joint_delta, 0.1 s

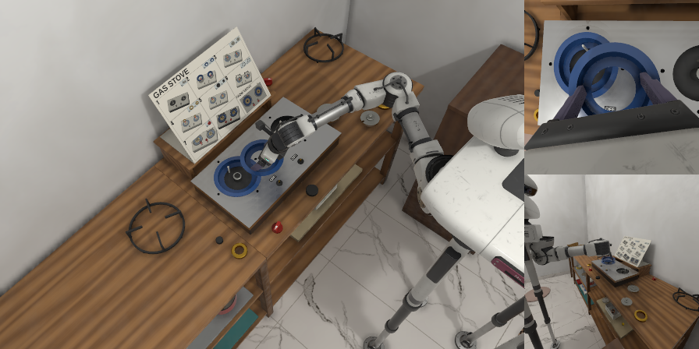R joints 36 100 -92 111 72 -68 -120, 787 198 960, 48 18 -86, 36 -93 1, 97. Torso joints 640. Base. Camera 89 754 2263, 42 -33 -85, -69 -72 -6

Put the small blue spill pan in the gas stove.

R559498499493503506484508 B500500500
